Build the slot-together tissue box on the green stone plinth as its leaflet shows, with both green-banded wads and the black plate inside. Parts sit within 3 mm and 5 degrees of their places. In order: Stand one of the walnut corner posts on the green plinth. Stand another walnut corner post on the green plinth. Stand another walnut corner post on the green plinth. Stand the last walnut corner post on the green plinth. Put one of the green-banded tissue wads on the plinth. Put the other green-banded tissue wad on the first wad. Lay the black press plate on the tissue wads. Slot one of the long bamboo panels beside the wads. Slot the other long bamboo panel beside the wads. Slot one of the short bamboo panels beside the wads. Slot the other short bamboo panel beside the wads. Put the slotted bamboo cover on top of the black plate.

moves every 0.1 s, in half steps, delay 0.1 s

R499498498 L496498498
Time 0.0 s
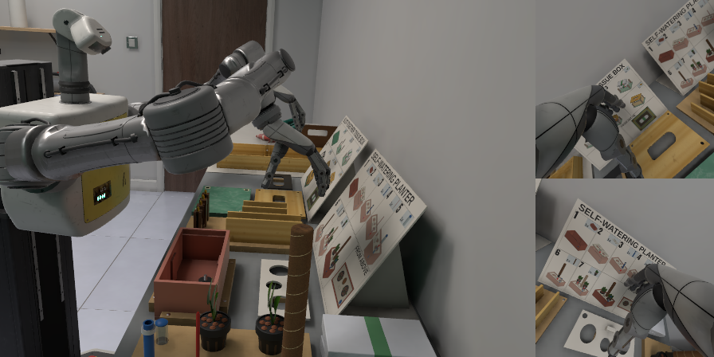C518 R520580486500600500599500483104t509490633i525612635m507613635r489613631e475535406 L514571601500600500401500517103t509510633i525388635m507387635r489387631e438569659

B498503502
R496498498 B492510507
L497498503 B485520513
B478530519
B471538524
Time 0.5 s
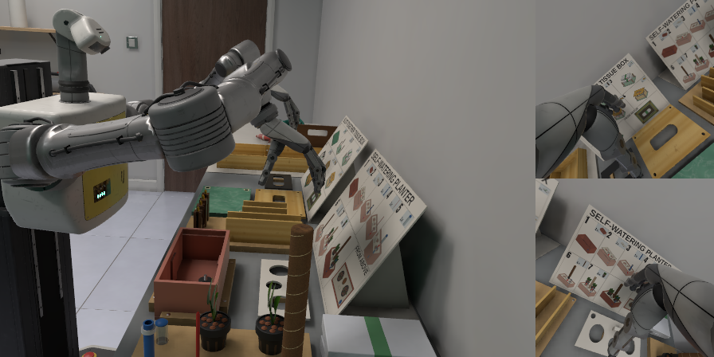C518 R517580496500600500599500486104t509490633i525612635m507613635r489613631e474535412 L509570610500600500401500514103t509510633i525388635m507387635r489387631e433569665

B466545528
B463549531
B461550533
B460550533
B462549532
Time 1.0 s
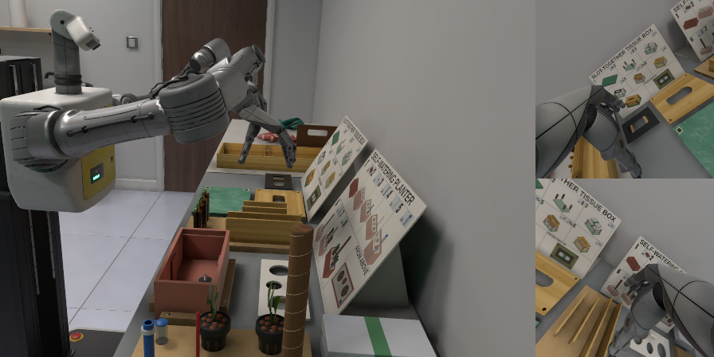C518 R500580544500600500600500498104t509490633i525612635m507613635r489613631e468535457 L478571656500600500400500502103t509510633i525388635m507387635r489387631e394569702

B465545530
B471539525
B477531520
B484522514
B492511507
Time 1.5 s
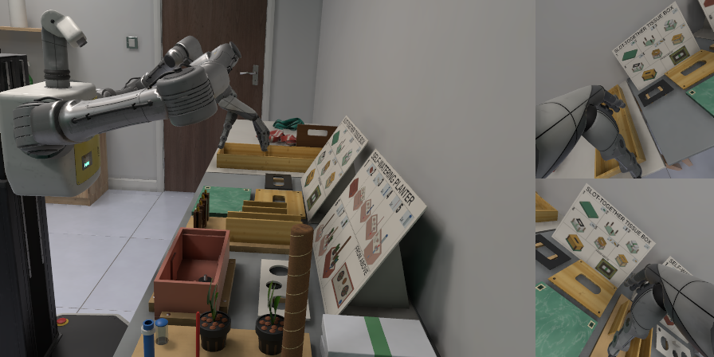C518 R486580575500600499600500506104t509490633i525612635m507613635r489613631e461535485 L454571685500600499400500493103t509510633i525388635m507387635r489387631e367568723

hold
hold
hold
hold
hold
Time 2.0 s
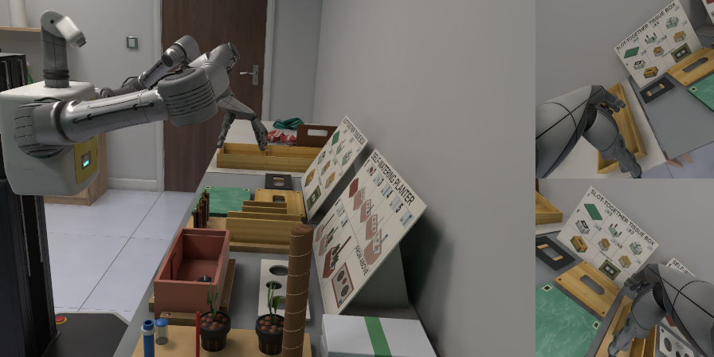C518 R485580575500600500600500507104t509490633i525612635m507613635r489613631e461535487 L453571685500600500400500493103t509510633i525388635m507387635r489387631e365569724

R497498500
hold
hold
hold
hold
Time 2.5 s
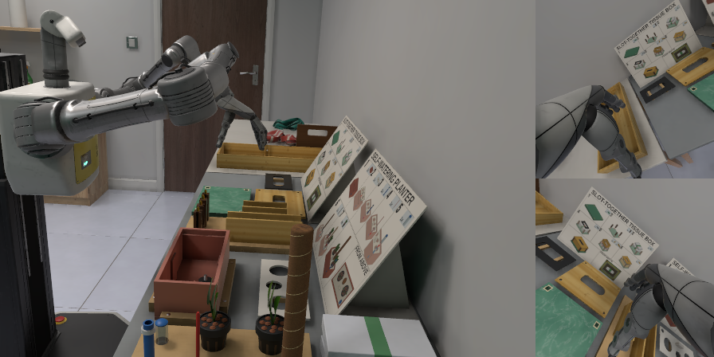C518 R485580576500600500600500507104t509490633i525612635m507613635r489613631e461535487 L453571686500600500400500493103t509510633i525388635m507387635r489387631e365569724

Ri499500500m500498500
Ri497500500m499479498r499489501
Ri494500500m498453484r499455493
Ri493500500m500443458r500437468
Rm501461455r501449444
Rm502484469r502478451
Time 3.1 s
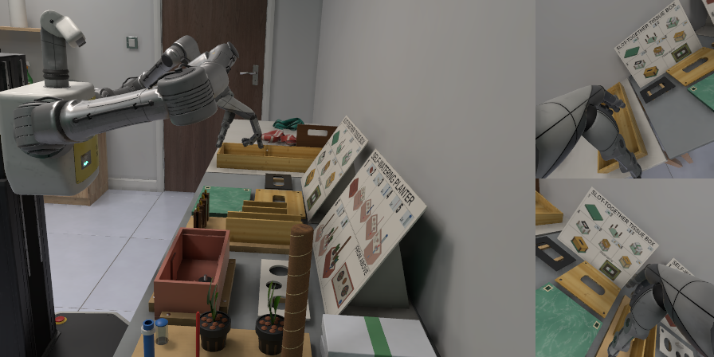C518 R485580576500600500600500507077t509490633i518612634m505554604r488554610e461535487 L453571686500600500400500493103t509510633i525388635m507387635r489387631e365569724

hold
Rm500499493
Rm500500495r500500498
hold
L502498499500500497500
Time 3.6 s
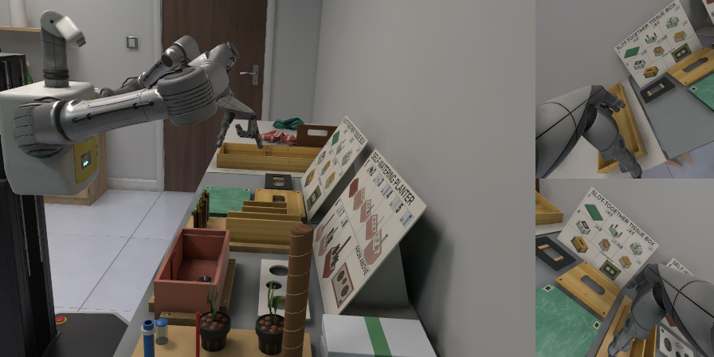C518 R485580576500600500600500507073t509490633i517611635m507547580r489543572e461535487 L453571686500600500400500493103t509510633i525388635m507387635r489387631e365569724

L508496501502500493500
L517496502505498491500
L523494502507498487500
L528492503509498482500
L534488501511500478500e503504500
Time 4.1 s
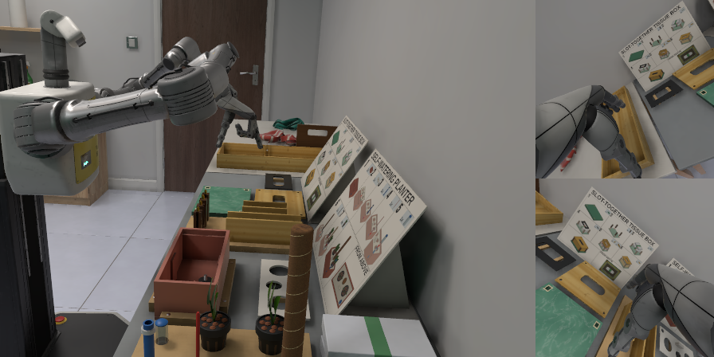C518 R485580576500600500600500507073t509490633i517611635m507547580r489543571e461535487 L459570687510599505401510492103t509510633i525388635m507387635r489387631e366570724

Re501506502 L538486500513502474500e502504499
L540484499515504470500e502506499
L543480496518504468500e504508499
L544476490522508464500e507516499
L545472482528514462500e507516499
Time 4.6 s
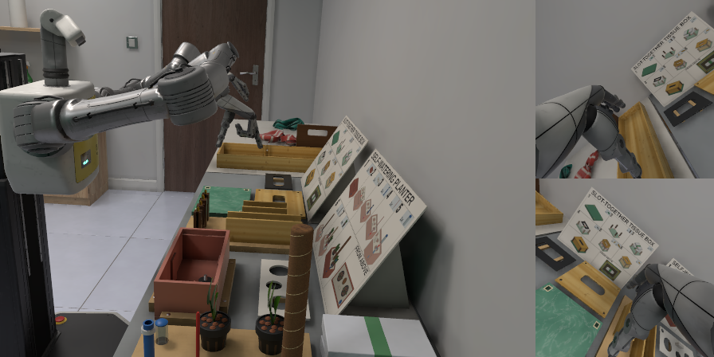C518 R485580576500600500600500507073t509490633i517611635m507547580r489543571e461535487 L472565687536592518407537500103t509510633i525388635m507387635r489387631e367571724

L543470473535520461500e507514499
L541468464545526461500e507512499
L539472456559534462500e507510499
L537478447582542465500
L536488443603544468500
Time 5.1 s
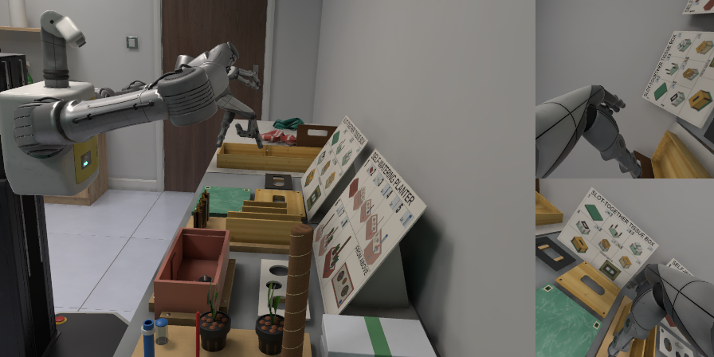C518 R485580576500600500600500507073t509490633i517611635m507547580r489543571e461535487 L485556678570558541429553547103t509510633i525388635m507387635r489387631e369571724

L536496445614542472500e519500498
L531502452616538475500e519500498
L527506457615534477500e514494499
L526504459614532475500e514490499
L523496458611532472500e516484500
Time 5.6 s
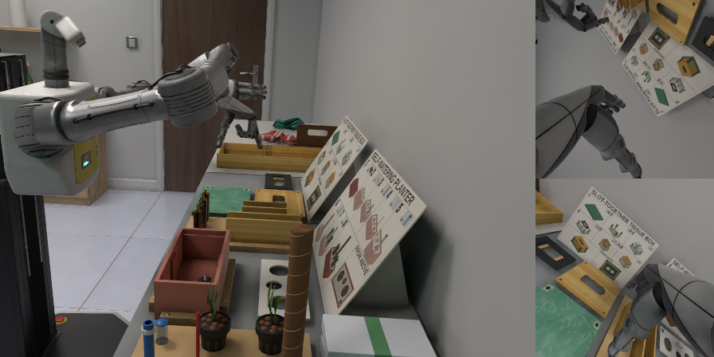C518 R485580576500600500600500507073t509490633i517611635m507547580r489543571e461535487 L494554666591490540459486590103t509510633i525388635m507387635r489387631e373569723

L517494458611530469500e513484500
L513490456613528465500e513476500
L508486452614530459500e513470497
L498486450613530455500e512468496
L493492449613532452500e509472498
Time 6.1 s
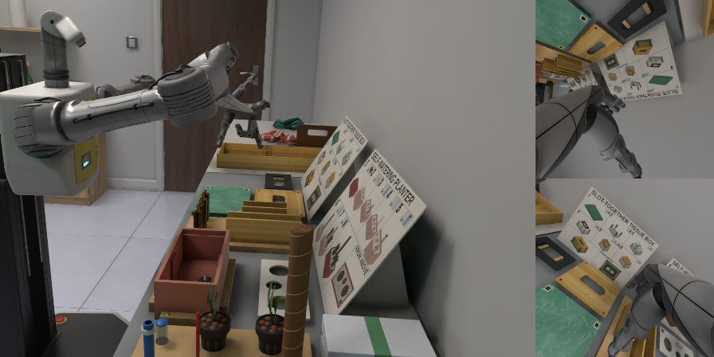C518 R485580576500600500600500507073t509490633i517611635m507547580r489543571e461535487 L497550651581446478460421548103t509510633i525388635m507387635r489387631e376562723

L487500452615532451500e506468498
L480514457612534451500
L474526465609536453500
L473538476606536456500e500468497
L473548489601536457500e497468497
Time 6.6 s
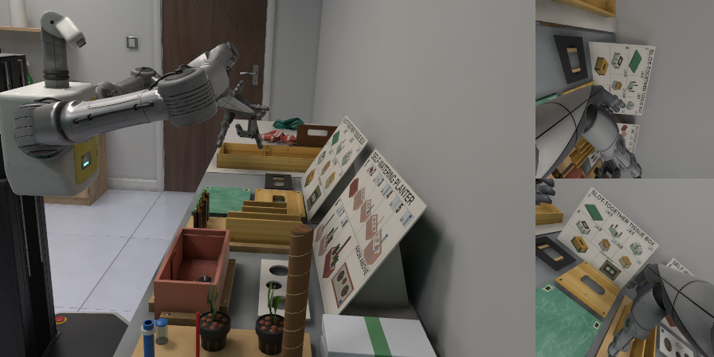C518 R485580576500600500600500507073t509490633i517611635m507547580r489543571e461535487 L491555639547471417432428487103t509510633i525388635m507387635r489387631e376555722

L473554501595538462500e497472497
L473558514589536467500e497480497
L475558526584536470500e497478497
L475556533578534476500e497482497
L477552539570532479500e499482496
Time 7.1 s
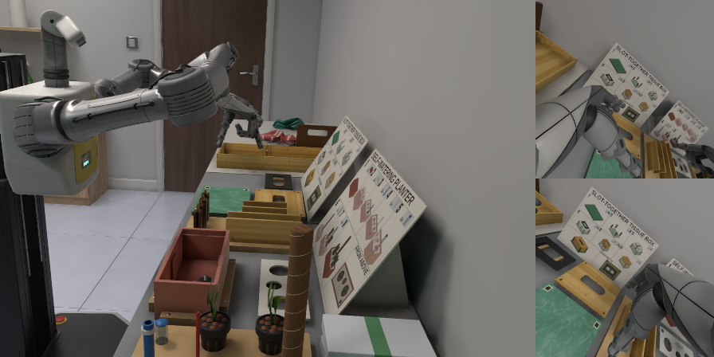C518 R485580576500600500600500507073t509490633i517611635m507547580r489543571e461535487 L483574642516538409407475473103t509510633i525388635m506387635r489387631e374548721

L478548543561530484500e497486497
L480540545555528489500e497486497
L481536544548524492500e499492498
L486528540539522494500e502494499
L488522533532518495500
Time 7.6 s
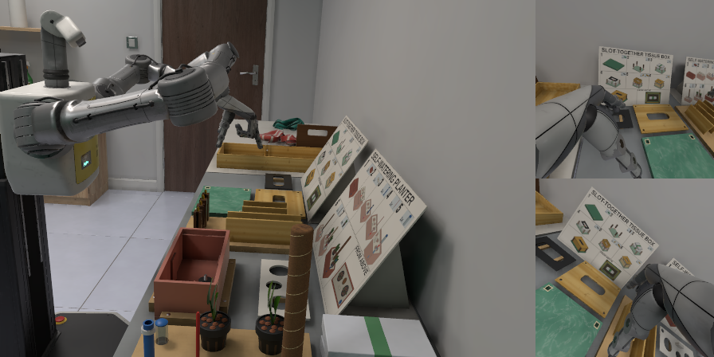C518 R485580576500600500600500507073t509490633i517611635m507547580r489543571e461535487 L478588656502579439400498493103t509510633i525388635m507387635r489387631e372543721

L490514526525512495500
L491508518517508499500
L493502508510506500500
hold
L499498498
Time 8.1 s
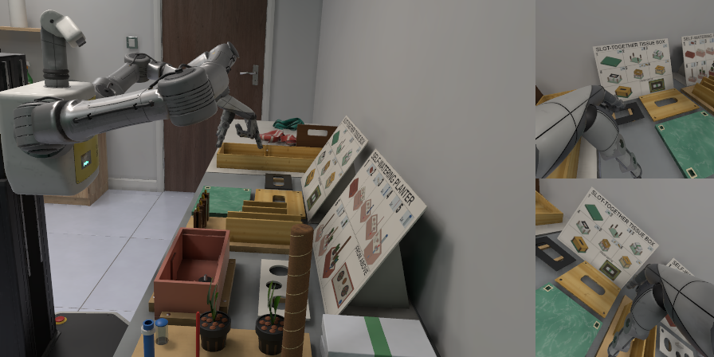C518 R485580576500600500600500507073t509490633i517611635m507547580r489543571e461535487 L476591661500587450400500500103t509510633i525388635m507387635r489387631e371542721

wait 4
L496496495
hold
hold
R496500495t500502501i499500500
R487510487500502500500t501506501i500496501
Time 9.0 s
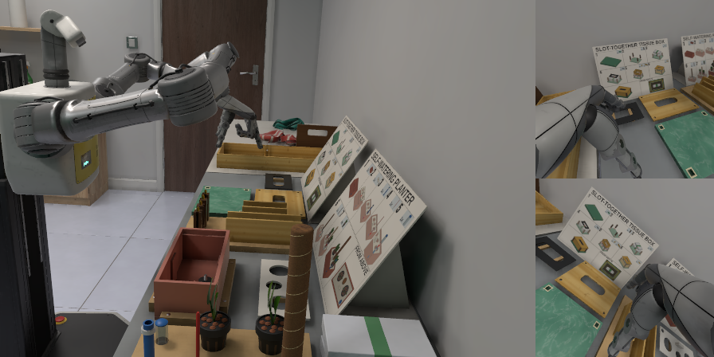C518 R485580575500600500600500507072t509490633i516610635m507547580r489543571e461535486 L476591661500587450400500500103t509510633i525388635m507387635r489387631e371542721

R476522476500506500500t502509501i500493501
R461538462500508500500t502510500i500491500
R451548452500510500500i500491499
R443556446500510500500i500490499
R439558444500512500500t501502499i500490500
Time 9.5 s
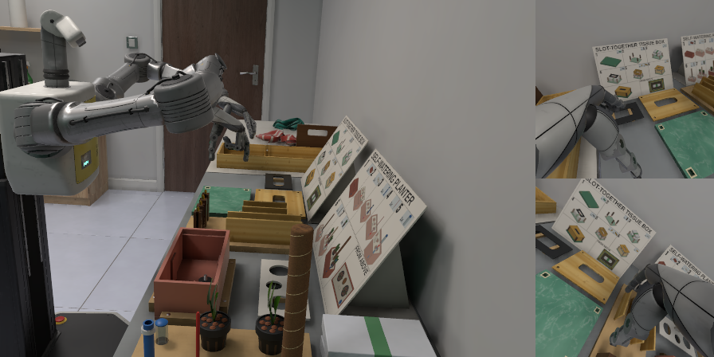C518 R475591566501600500600499500053t511502634i516596635m507547580r489543571e460539479 L476591661500587450400500500103t509510633i525388635m507387635r489387631e371542721

R444556447498512501500t501506500i500490500
R449550453500510503500t502509500i500490500
R461536465498508501500t502510500i500490500
R471524474t502510500i500489500
R484512487498502501500t502510500i500490500
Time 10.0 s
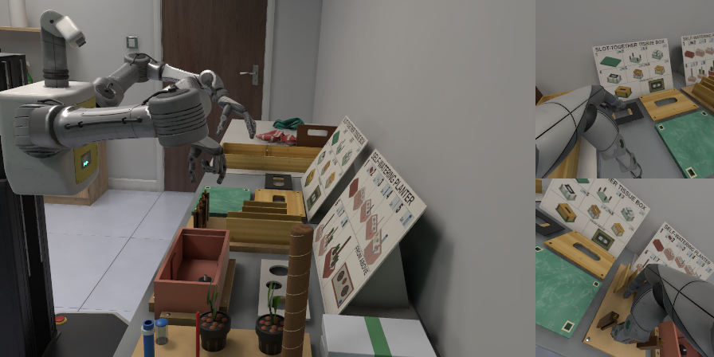C518 R464603555501600500600499492033t513514634i517579635m507547580r489543571e459544474 L476591661500587450400500500103t509510633i525388635m507387635r489387631e371542721

Rt502509500i500496500
R497500497t501508500i499497500
Rt501504500i499500500
Rt500504499i501491498m500500499r500500499
Rt500499500i500499500m500501500r500501500
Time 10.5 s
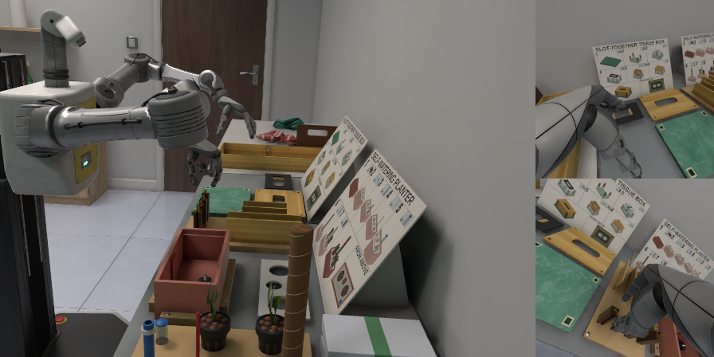C518 R463603554500600500600500491018t514525634i516573635m507547580r489543571e459544473 L476591661500587450400500500103t509510633i525388635m507387635r489387631e371542721

Rt500502500
R497498497t500505500i500497500
Rt501517496i502484495m500500497r500500497
Rt500500501i500501500m500500501r500499500
Rt499496501m500500501
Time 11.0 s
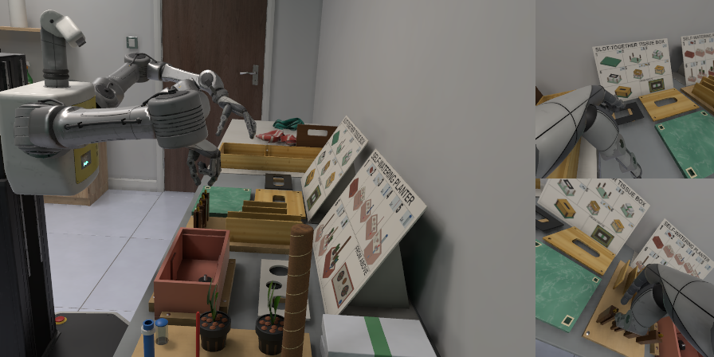C518 R463603554500600500600500491003t516535632i518562633m507547578r489544570e459544473 L476591661500587450400500500103t509510633i525388635m507387635r489387631e371542721

hold
R499506498
R499522498
R499536498
R500542500
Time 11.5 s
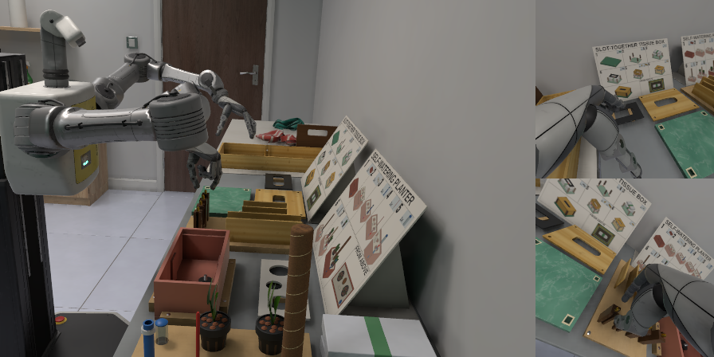C518 R463608554500600500600500491016t515528634i517572635m507547580r489543571e459547474 L476591661500587450400500500103t509510633i525388635m507387635r489387631e371542721

R499542498
R499536498
R499524498
R496510498
hold
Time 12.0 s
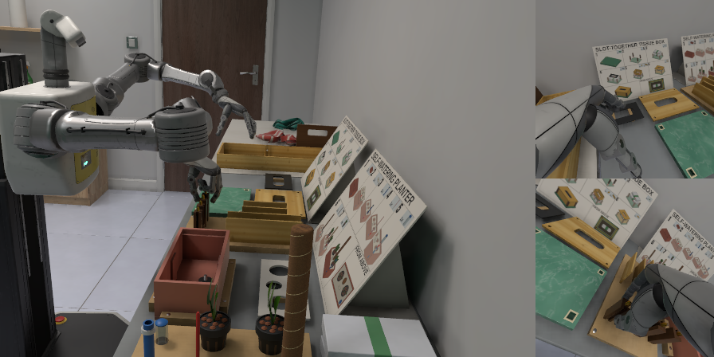C518 R463616554500600500600500491016t515528634i517572635m507547580r489543571e460552474 L476591661500587450400500500103t509510633i525388635m507387635r489387631e371542721

R499498498
Rt501503500i500498500
Rt501505500i500496500
hold
Rt501504500i500496500
Ri500496500
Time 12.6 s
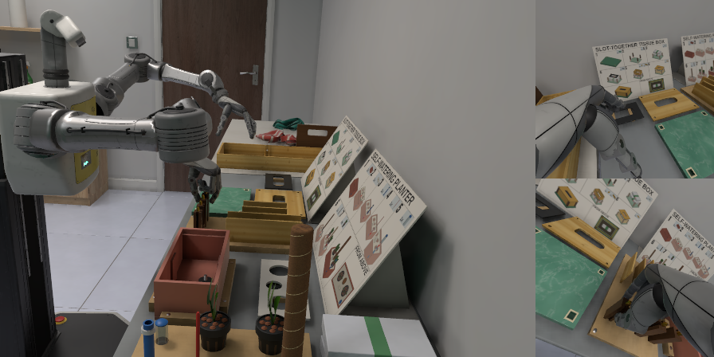C518 R463616555500600500600500491010t516532634i517569635m507547580r489543571e460552474 L476591661500587450400500500103t509510633i525388635m507387635r489387631e371542721

Rt500503500i500496500
Rt500502499i500497499
Rt501510497i502490497m500500498r500501498
Rt502518494i503483494m500500496r500500497
Rt502520493i503481493r500500497
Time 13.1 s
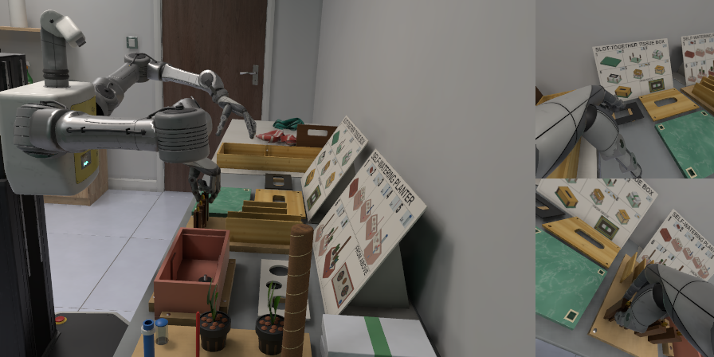C518 R463616555500600500600500491006t516534634i517566635m507547580r489543571e460552474 L476591661500587450400500500103t509510633i525388635m507387635r489387631e371542721

Rt502520494i503481493m500500497r500500497
Rt502519494m500500497r500500497
Rt502519494m500500497r500500497
Rt501519493m500500497r500501497
Rt501519493m500500497r500501497
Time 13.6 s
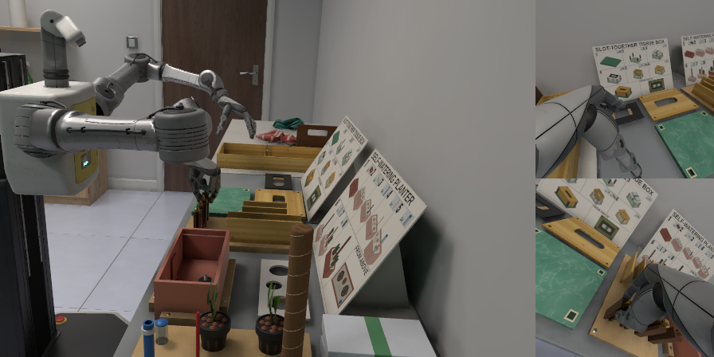C518 R463616554500600500600500491005t516536634i518566635m507548574r489543566e460552474 L476591661500587450400500500103t509510633i525388635m507387635r489387631e371542721

R499490498t502519493m500500497r500501497
R497472497t502519494m500500497r500501497
R497458497t502518494m500500497
R497452500t502518493i502480492m500501498r500501499
R501448504t502519493r500502499
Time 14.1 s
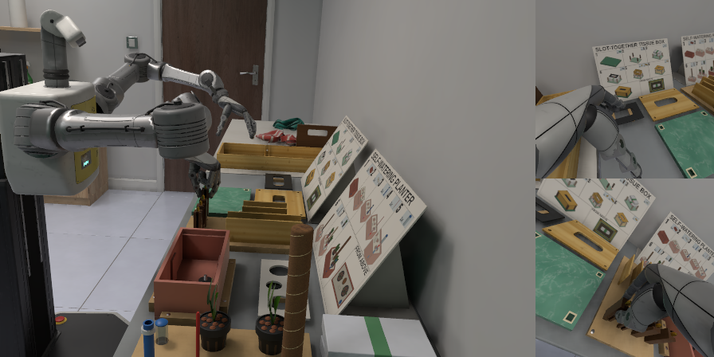C518 R463610554500600500600500491005t516536634i518566635m507548569r489545561e459547474 L476591661500587450400500500103t509510633i525388635m507387635r489387631e371542721

R504448512t502519494
R509450524t502519494e498448523
R513458538t502519494e502446534
R517468550t502519493i503481493
R522480562t502519493
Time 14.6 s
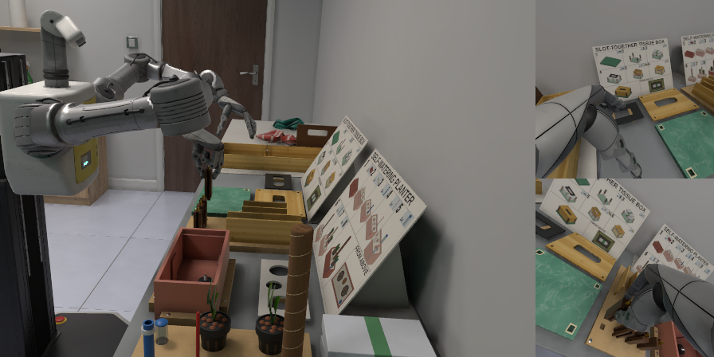C518 R466597561500600500600500491005t516536634i517565635m507549568r489547560e460537481 L476591661500587450400500500103t509510633i525388635m507387635r489387631e371542721

R528492573t502519493
R533502582t502519494
R535508590t502519494
R536516595t502519494
R537522596t502519493
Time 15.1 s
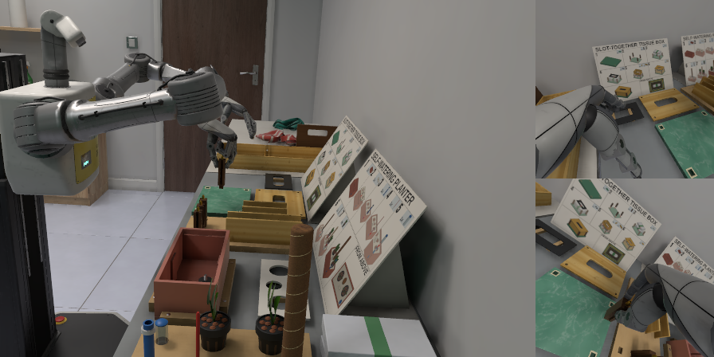C518 R473597580499600499600501491005t516536634i517566635m507549568r489547560e464537498 L476591661500587450400500500103t509510633i525388635m507387635r489387631e371542721

R537526596t502519493
R537528596t502519493 L497496497
R536532595t502519494
R535532590t501519494
R530530581t501519493
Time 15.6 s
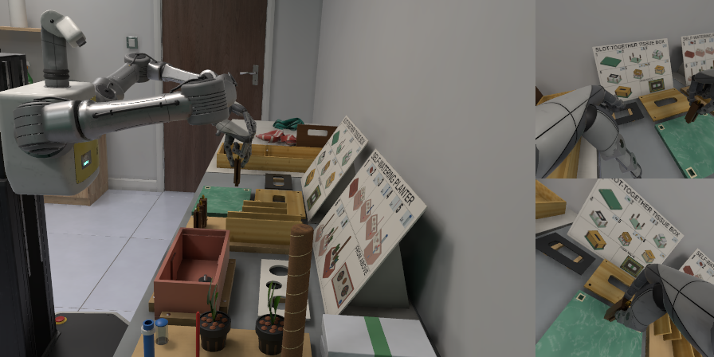C518 R485605609499600499600501491005t516536634i517566635m507549568r489547560e465544528 L476591661500587450400500500103t509510633i525388635m507387635r489387631e371542721

R524524565503498497500t501519493
R518518547t501519493
R510510528t501519493
R503504510t501519493
Rt501519493
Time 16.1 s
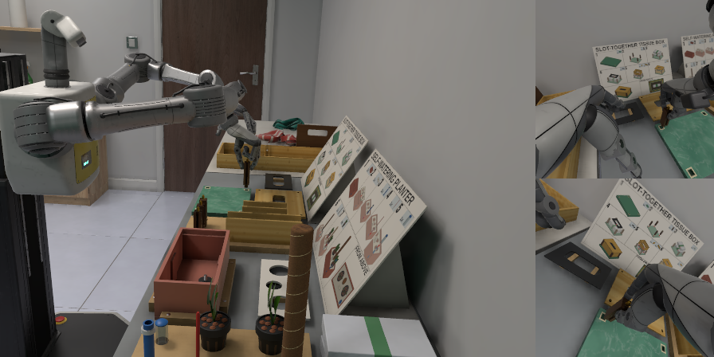C518 R490610623499600499600501492005t516536634i517566635m507549568r489547560e463548539 L476591661500587450400500500103t509510633i525388635m507387635r489387631e371542721

Rt501519493
R499498498502500499500t501519494
R499500498t501519494
R497502497500500497500t501519493
R497502497t501519493
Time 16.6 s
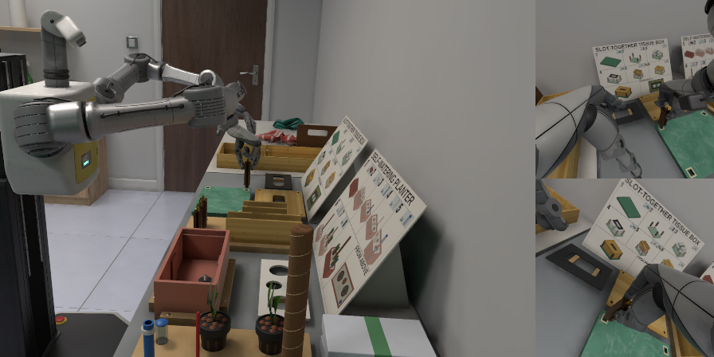C518 R490611623500600500600500492005t516536634i517566635m507549568r489547560e463548538 L476591661500587450400500500103t509510633i525388635m507387635r489387631e371542721

R496504498497498497500t501519493
R496506498t501519493
R497506497t501519493
R499508498t501519493
R499508498t501519493
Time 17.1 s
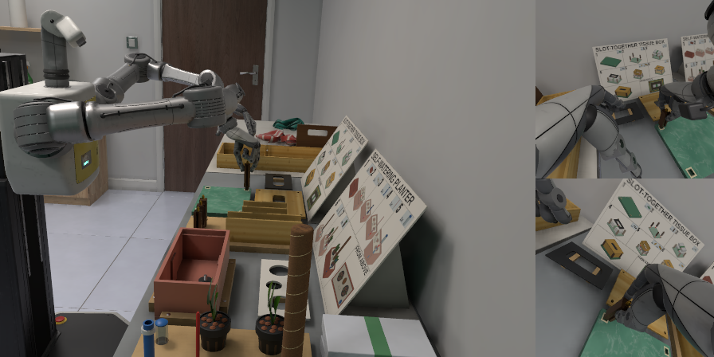C518 R490613623502600499600498493005t516536634i517566635m507549568r489547560e463549539 L476591661500587450400500500103t509510633i525388635m507387635r489387631e371542721

R497510497t501519494
R497514497t501518494
R499498498t501518494
Rt501519494
Rt501519494
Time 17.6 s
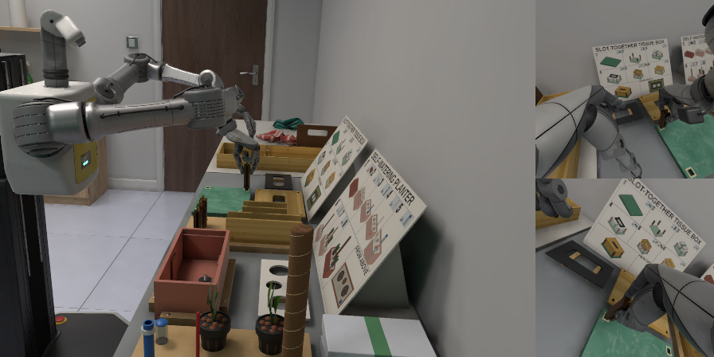C518 R490613623502600499600498493005t516536634i517566635m507549568r489547560e463549539 L476591661500587450400500500103t509510633i525388635m507387635r489387631e371542721

Rt501519493
Rt501519493
Rt501519493
R499496498t501518493
R499490498t501518493
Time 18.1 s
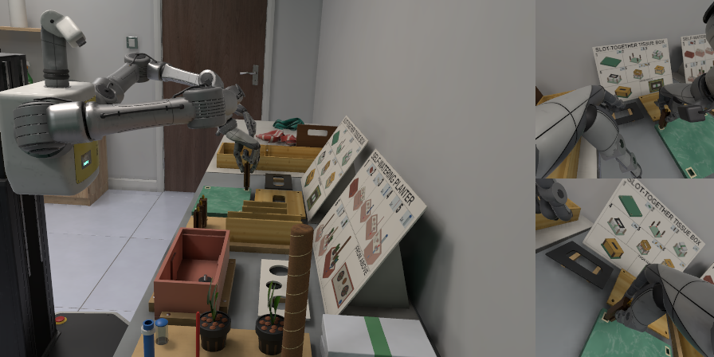C518 R490613623502600499600498493005t516536634i517566635m507549568r489547560e463549539 L476591661500587450400500500103t509510633i525388635m507387635r489387631e371542721

R497488497t500518494
R497492497t500518494
Rt500519494
Rt500519494
Rt500519494
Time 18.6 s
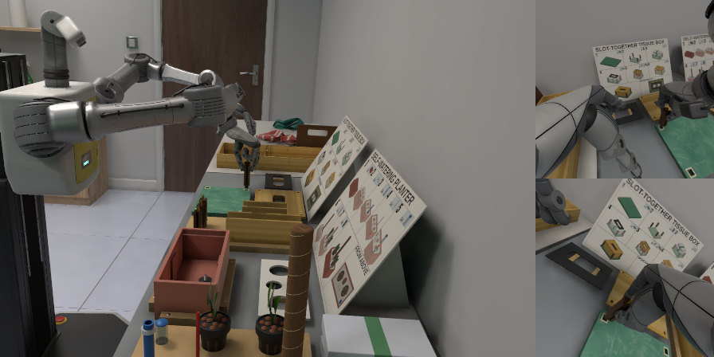C518 R490612623502600499600498493005t516536634i517566635m507549568r489547560e463548539 L476591661500587450400500500103t509510633i525388635m507387635r489387631e371542721

R497500500t500519493
R496502501t500519493
R496504501503498500500t500519493
R496506498t500518493
R497508497500498500500t500518493
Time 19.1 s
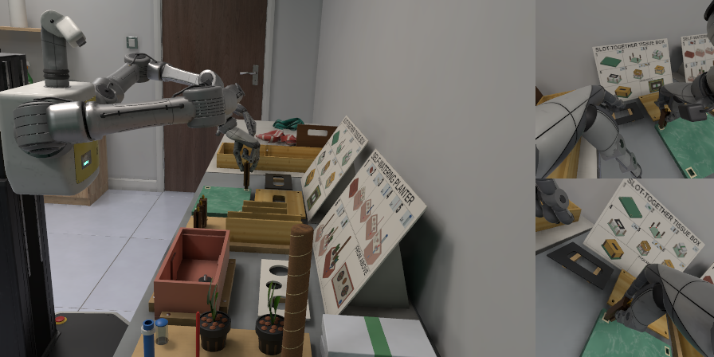C518 R489613624502600500600498493005t516536634i517566635m507549568r489547560e463549539 L476591661500587450400500500103t509510633i525388635m507387635r489387631e371542721

R499508498500498500500t500519493
R497508500t500519494
R499510498t500518494
R499510498t500519494
R497504497t500519493
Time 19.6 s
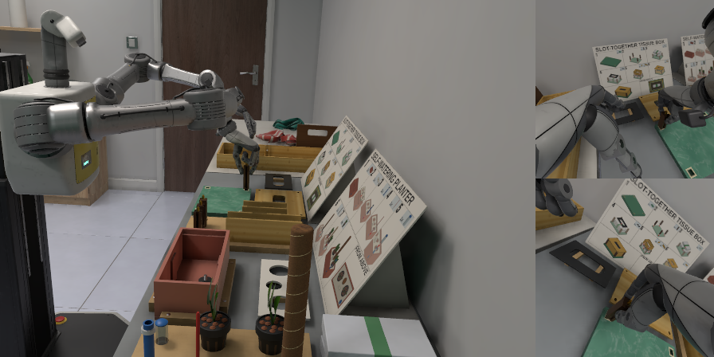C518 R489615624502600500600498494005t516536634i517566635m507549568r489547560e463550539 L476591661500587450400500500103t509510633i525388635m507387635r489387631e371542721

Rt500519493
Rt500519493
Rt500518493
Rt500511496i502488496
Rt500502500i500498500
Rt500500501i500501500
Rt500499500
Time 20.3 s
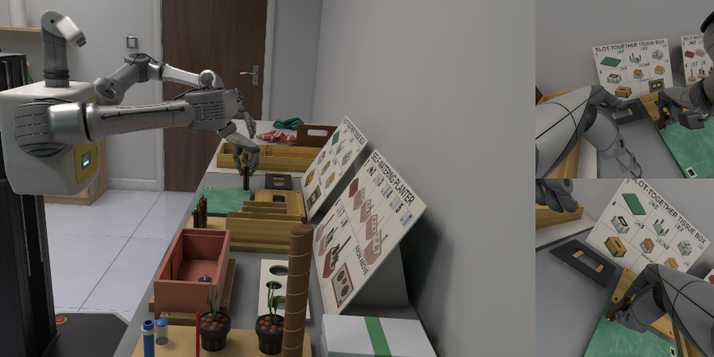C518 R489616624502600500600498494007t516535634i517567635m507549568r489547560e463550539 L476591661500587450400500500103t509510633i525388635m507387635r489387631e371542721

Ri500501499
hold
Rt500497499i500504500
Rt499495500i500505501m500500503r500498504
Rm500499507r500497507
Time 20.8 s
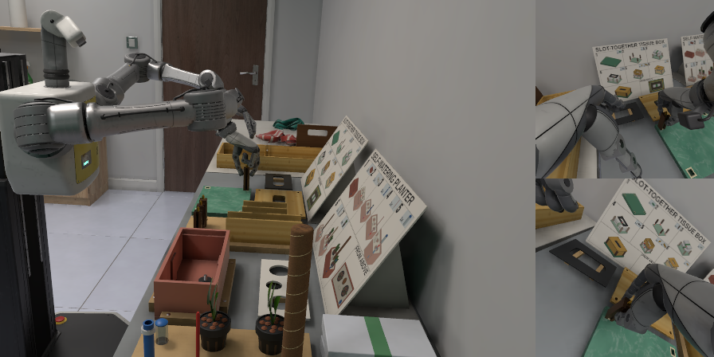C518 R489616624501600500600499494011t516532633i517570635m507549568r489547560e463550539 L476591661500587450400500500103t509510633i525388635m507387635r489387631e371542721

Rm500499504r500497507
Rm500498505r500499506
Rm500499504r500500504
Rm500499504r500500503
hold
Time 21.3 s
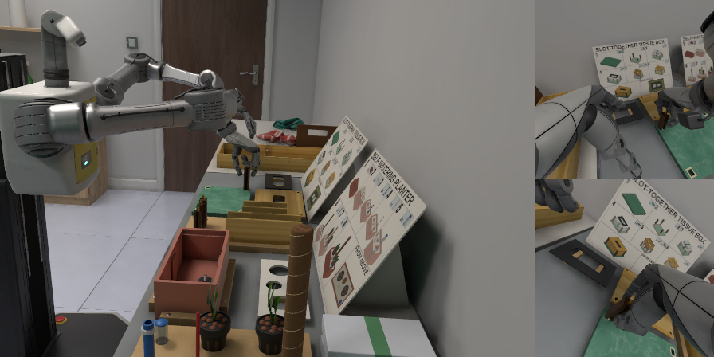C518 R489616624501600500600499494015t515529634i517573636m507546577r489544570e463550539 L476591661500587450400500500103t509510633i525388635m507387635r489387631e371542721

Rm500500502
R499490498
R499474498m499501502
R499458498
R497446497
R496442495
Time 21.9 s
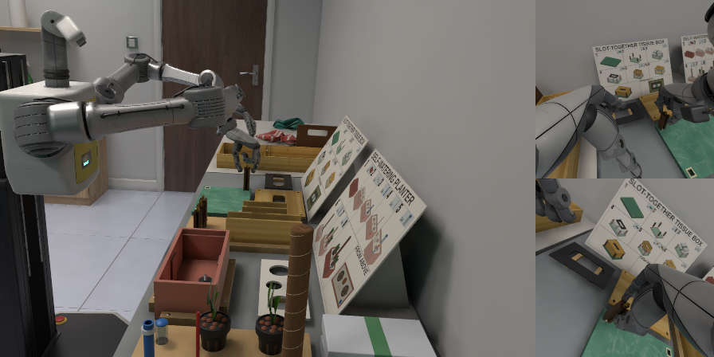C518 R490610624502600500600498494015t515529634i517573636m506547580r489544571e463546538 L476591661500587450400500500103t509510633i525388635m507387635r489387631e371542721

R497444493
R492446483
R487454464
R480464444
R475478425e511490434
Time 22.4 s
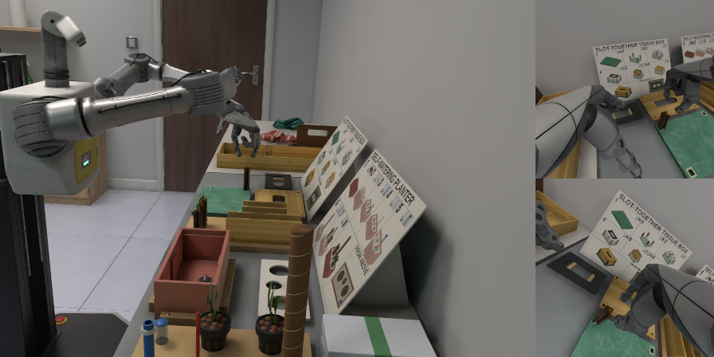C518 R488598620502600500600498494015t515528634i517573636m506547580r489544571e462539534 L476591661500587450400500500103t509510633i525388635m507387635r489387631e371542721

R471488410e512498423
R468496403
R467504398500502503500
R465510400
R467512398
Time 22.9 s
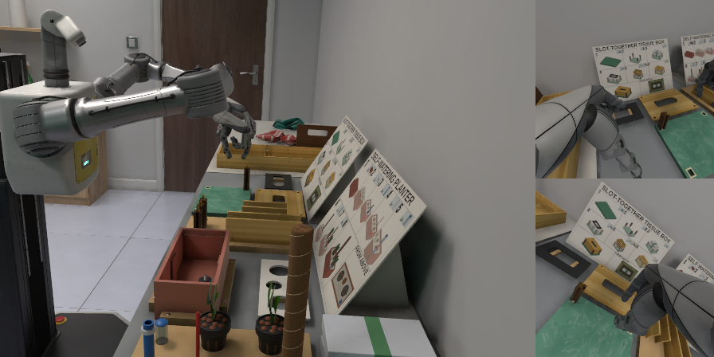C518 R480595595502600501600498494015t515528634i517573636m506547580r489544571e465536507 L476591661500587450400500500103t509510633i525388635m507387635r489387631e371541721

R467514398
R465514400
R466514401
R466516401497502503500
R468516400
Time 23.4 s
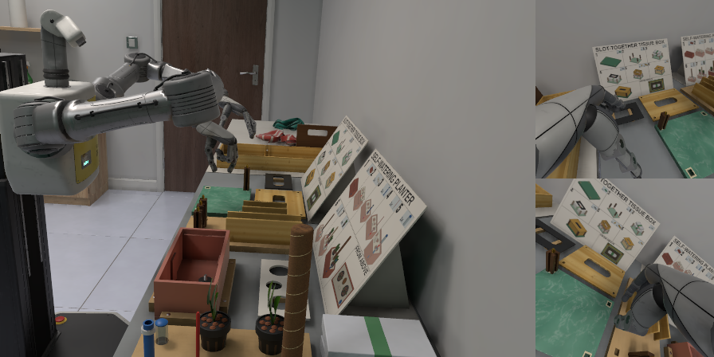C518 R471599569502600501600498494015t515528634i517573636m506547580r489544571e461537483 L476591661500587450400500500103t509510633i525388635m507387635r489387631e371541721

R468514403
R470512411
R474510426
R480508447500500503500
R488506466
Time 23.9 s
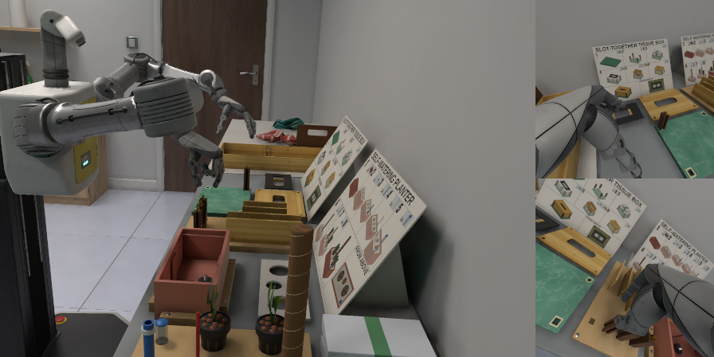C518 R464602546501600500600499493015t515528634i517573636m506547580r489544571e451538462 L476591661500587450400500500103t509510633i525388635m507387635r489387631e371542721

R493502482
hold
hold
R499514498498500501500
R500532497
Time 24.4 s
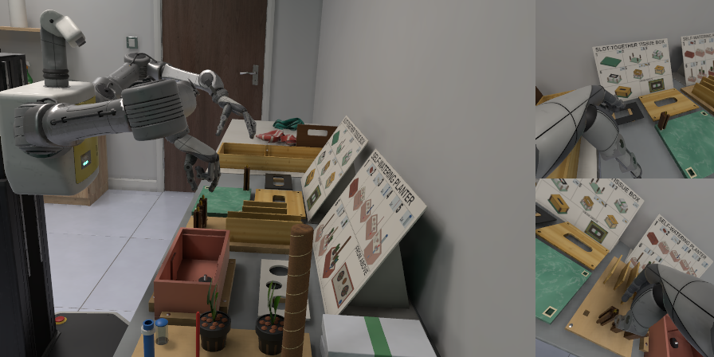C518 R463603543500600500600500493015t515528634i517573636m506547580r489544571e450538460 L476591661500587450400500500103t509510633i525388635m507387635r489387631e371542721

R500542497
R497544497
R496540498
R499532498
R499516498
